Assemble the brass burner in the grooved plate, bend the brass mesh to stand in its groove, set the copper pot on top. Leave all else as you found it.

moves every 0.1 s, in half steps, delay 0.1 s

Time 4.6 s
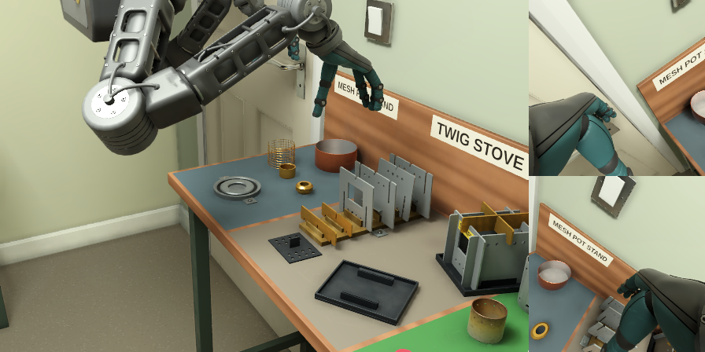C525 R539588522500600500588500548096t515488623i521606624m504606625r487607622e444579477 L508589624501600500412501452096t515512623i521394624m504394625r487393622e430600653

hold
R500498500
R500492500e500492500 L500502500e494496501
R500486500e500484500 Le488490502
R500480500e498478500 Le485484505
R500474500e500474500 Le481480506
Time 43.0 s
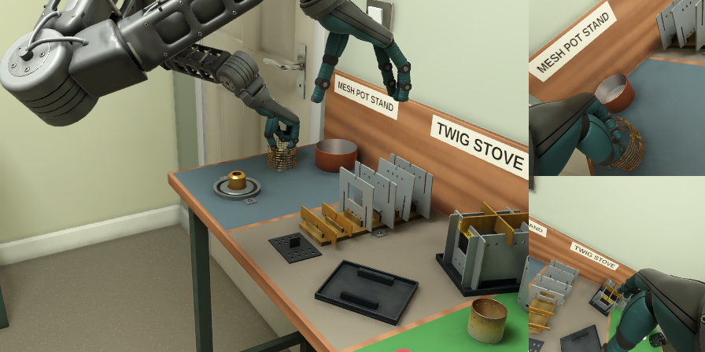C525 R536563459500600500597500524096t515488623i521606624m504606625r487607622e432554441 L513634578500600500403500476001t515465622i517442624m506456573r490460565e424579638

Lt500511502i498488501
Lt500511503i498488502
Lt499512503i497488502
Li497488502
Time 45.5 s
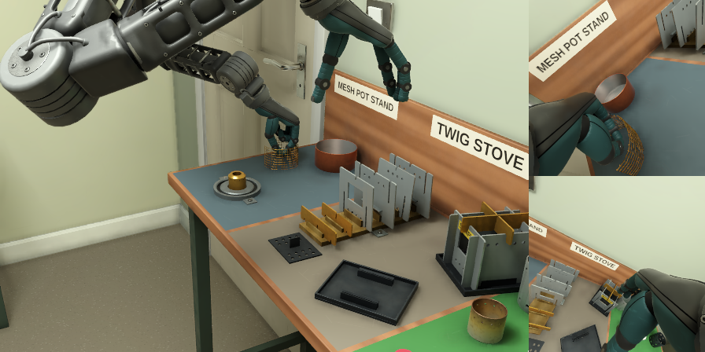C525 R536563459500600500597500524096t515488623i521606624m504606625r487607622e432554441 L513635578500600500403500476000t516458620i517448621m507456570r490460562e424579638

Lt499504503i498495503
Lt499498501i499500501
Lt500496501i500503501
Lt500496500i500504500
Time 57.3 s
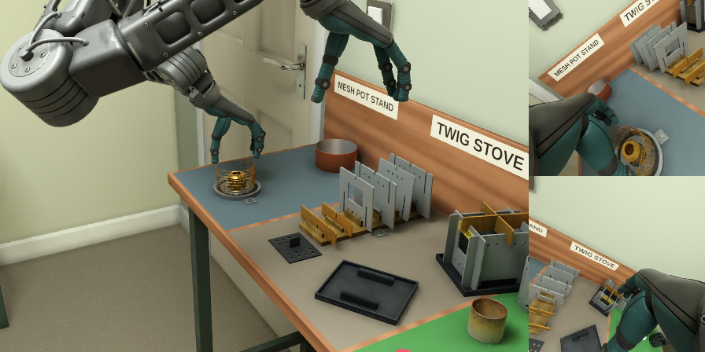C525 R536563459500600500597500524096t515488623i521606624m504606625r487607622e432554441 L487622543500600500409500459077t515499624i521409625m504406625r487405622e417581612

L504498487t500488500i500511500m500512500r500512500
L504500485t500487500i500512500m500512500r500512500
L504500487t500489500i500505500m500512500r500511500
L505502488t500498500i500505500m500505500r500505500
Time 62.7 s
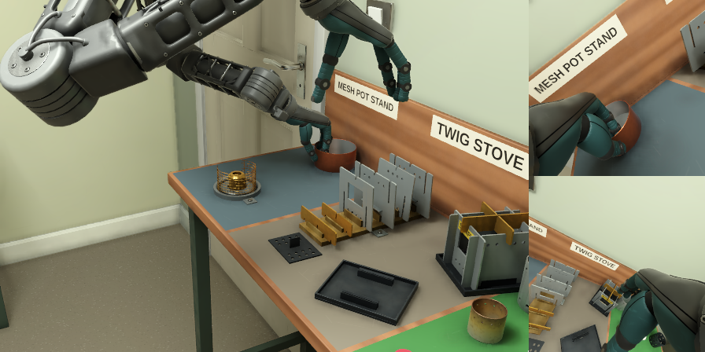C525 R536563459500600500597500524096t515488623i521606624m504606625r487607622e432554441 L534634573518598508411519459002t515463625i521446626m504446626r487437622e438582624

Lt503476491i500509495m500504497r500503499
Lt503472487i499513493m501507496r501504499
Lt503475488i499515493
Lt502476489i499516493
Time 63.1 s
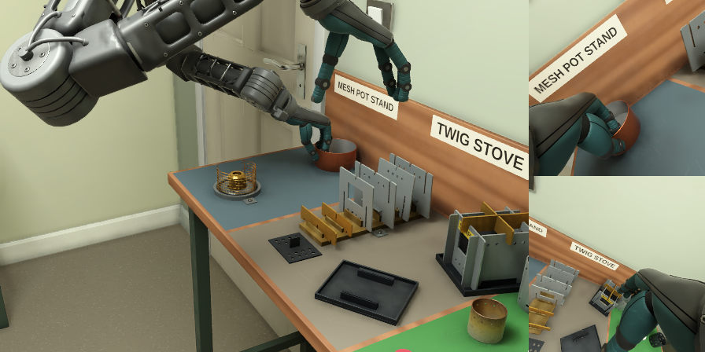C525 R536563459500600500597500524096t515488623i521606624m504606625r487607622e432554441 L534634573518598508411519459000t515458624i521445626m504446625r487439621e438582624

Li499517493
hold
L502496499
L502484499
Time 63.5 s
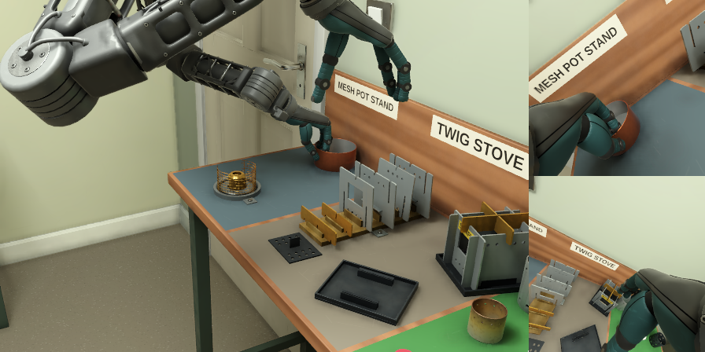C525 R536563459500600500597500524096t515488623i521606624m504606625r487607622e432554441 L534634573517598508411519459000t516458624i522445626m505446625r488439621e438582624

L500468500
L494444496e499500507
L487428491
L465430475
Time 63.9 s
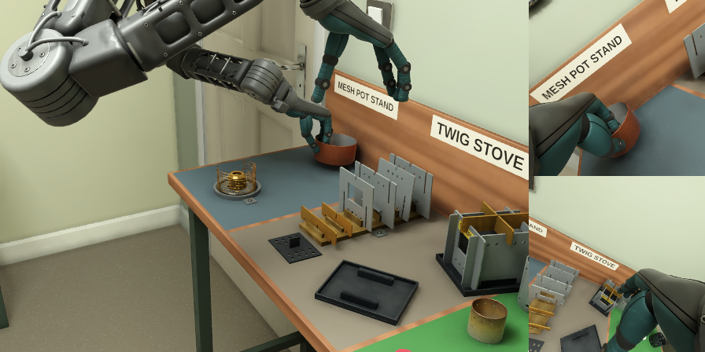C525 R536563459500600500597500524096t515488623i521606624m504606625r487607622e432554441 L533628573517598508411519459000t516458624i522445626m505446625r488439621e438582624

L439446459
L420468448
L415486447501500497500e461502481
L413496443e461500481
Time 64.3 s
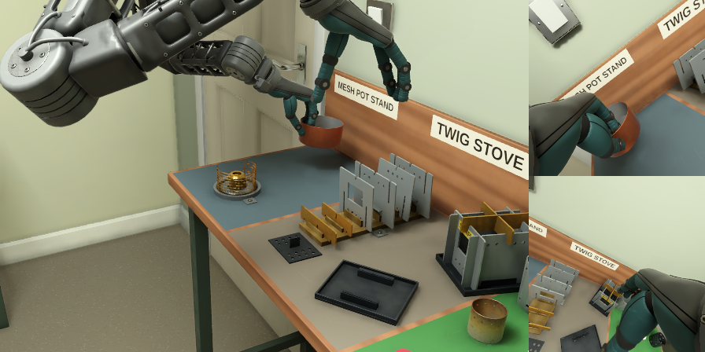C525 R536563459500600500597500524096t515488623i521606624m504606625r487607622e432554441 L522616566518598508411519459000t516458624i522445626m505446625r488439621e432582622

L413498443e461498475
L412496441e461496471
L413496443502500499500e461496472
L413496443e463494471
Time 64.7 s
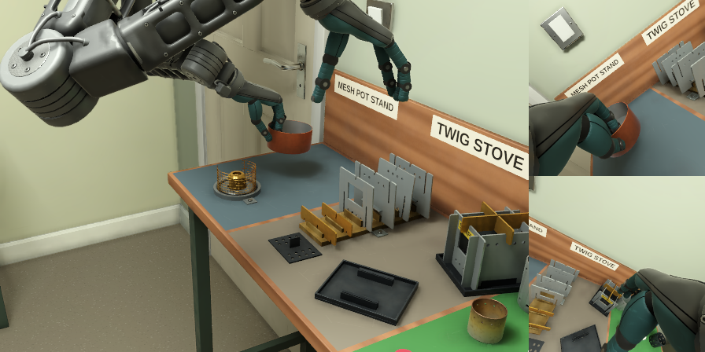C525 R536563459500600500597500524096t515488623i521606624m504606625r487607622e432554441 L503615553519598508411520459000t516458624i522445626m505446625r488439621e423582617

L413498443
L418502447
L427504454
L450512467
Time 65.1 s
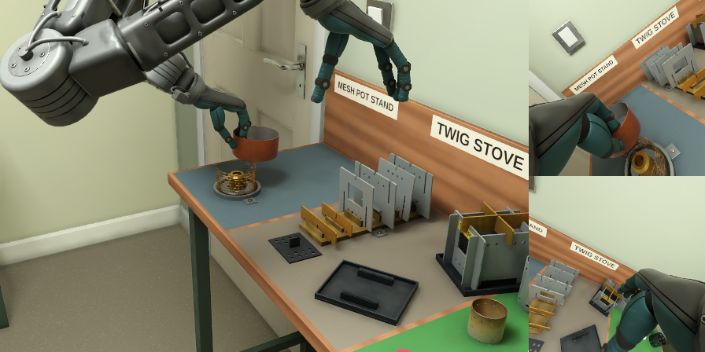C525 R536563459500600500597500524096t515488623i521606624m504606625r487607622e432554441 L485615541519598509411521459000t516458624i522445626m505446625r488439621e415580611

L470520481
L489514492
L496506497t501477490i498518492r500503499
hold
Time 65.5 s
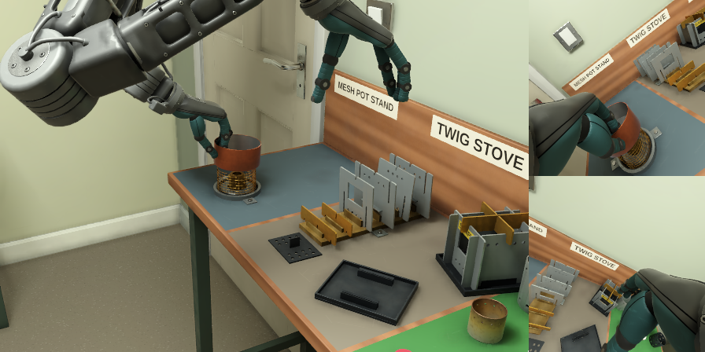C525 R536563459500600500597500524096t515488623i521606624m504606625r487607622e432554441 L477618537519598509411521459000t516458624i522445626m505446625r488439621e412579608

hold
L500500500501500497500
L500500500502500495500
L500504500504500491500
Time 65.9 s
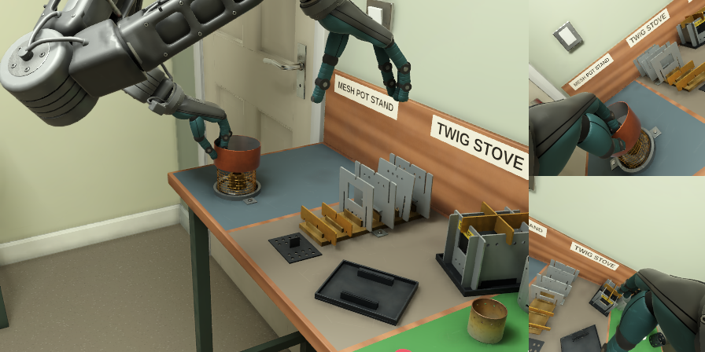C525 R536563459500600500597500524096t515488623i521606624m504606625r487607622e432554441 L477618536519598509411521459000t516459624i523445626m505446625r488439621e412579608

L501506502503500492500
L500508500
L500510500
L500510500
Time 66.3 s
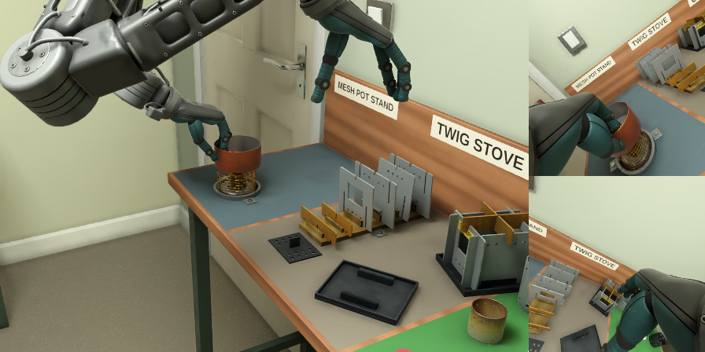C525 R536563459500600500597500524096t515488623i521606624m504606625r487607622e432554441 L477619537524597510412526460000t516459624i523445626m505446625r488439621e412579608

hold
hold
hold
Lt501488496i498509497m500503499r500502499
Lt499500500i500501500m500501500r500501500
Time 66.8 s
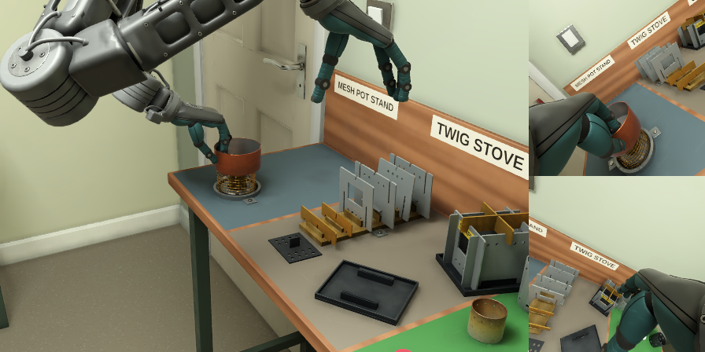C525 R536563459500600500597500524096t515488623i521606624m504606625r487607622e432554441 L477621537524597510412526460000t516459624i523445626m505446625r488440621e412579608

L500498500t500502500i500498500m500498500r500498500
L500494500t500504500i501496500m500496500r500495500
L500484500t500510500i500489500m500490500r500491500
L500468500t499524499i499480499m500483500r500483500e504502500
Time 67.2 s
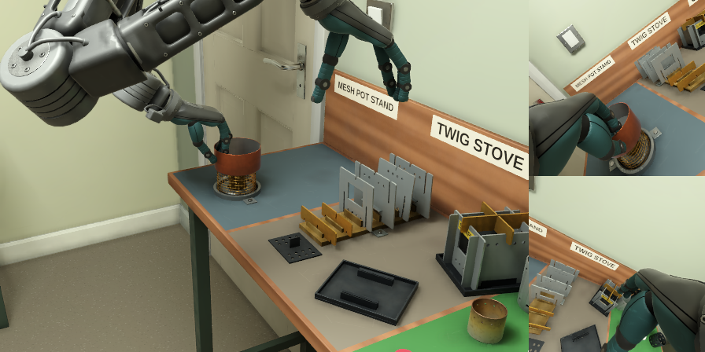C525 R536563459500600500597500524096t515488623i521606624m504606625r487607622e432554441 L477620537524597510412526460005t516462625i523442626m505443625r488436621e412579608

L500446500t499532499i499472499m500471500r500470500
L502426499t499530499i499472499m500470500r500474500
L499416498t500519500e471490479
L499414498i499492500m499490500r500496500e455482469
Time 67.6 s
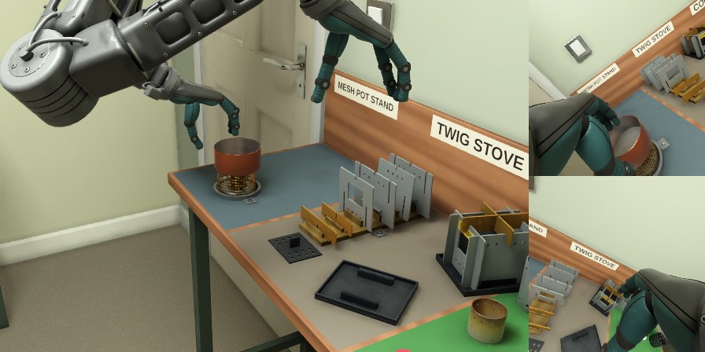C525 R536563459500600500597500524096t515488623i521606624m504606625r487607622e432554441 L478607537524597510412526460070t515496624i522410625m505411625r488406622e412579607

L499428498e455480469
L503446501e473486478
L501472502
L500490500
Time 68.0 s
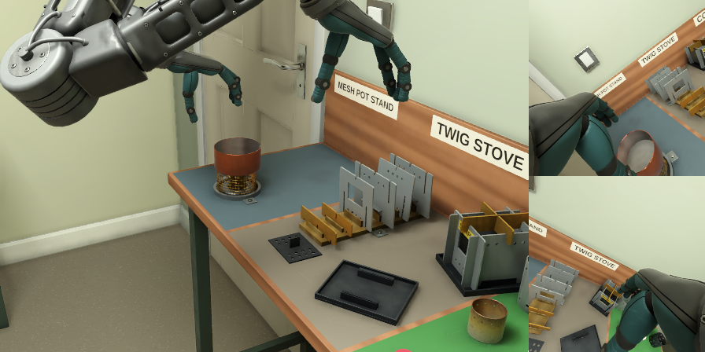C525 R536563459500600500597500524096t515488623i521606624m504606625r487607622e432554441 L477593537524597510412526460080t515501624i521406626m504406625r488405622e404576601

hold
hold
hold
hold
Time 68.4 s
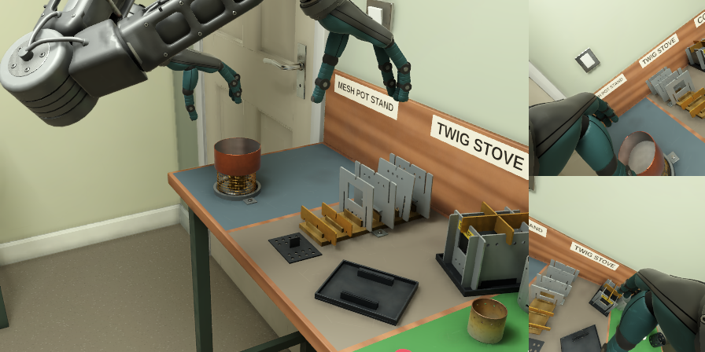C525 R536563459500600500597500524096t515488623i521606624m504606625r487607622e432554441 L477593537524597510412526460080t515501624i521406626m504406625r488405622e404576601

hold
hold
hold
hold
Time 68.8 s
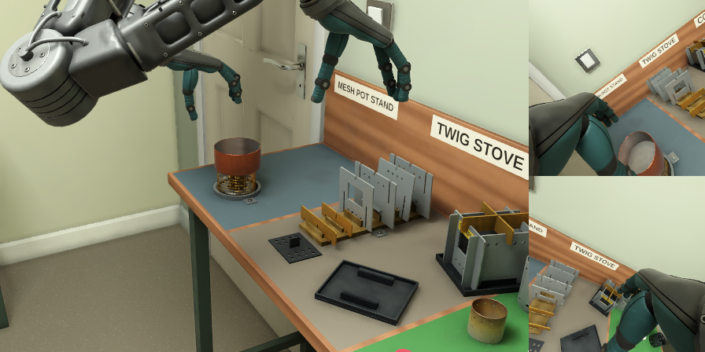C525 R536563459500600500597500524096t515488623i521606624m504606625r487607622e432554441 L477593537524597510412526460080t515501624i521406626m504406625r488405622e404576601

done
